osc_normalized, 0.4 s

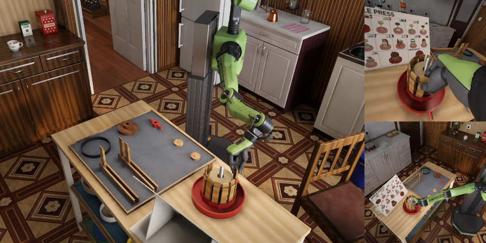R 293 -834 148, 14 -36 -92, -89 -45 4, 0, tips 15 35 124, 16 56 126, 6 44 67, -10 42 59. Base. Camera 387 -1815 1093, -26 76 -59, 94 35 3

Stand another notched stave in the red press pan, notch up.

[0.000, -0.003, -0.023, 0.000, 0.000, 0.000, 1.00, 0.001, -0.007, 0.005, 0.000, 0.008, 0.006, 0.000, 0.000, 0.000, 0.000, 0.000, 0.000, 0.000, 0.000, 0.000]
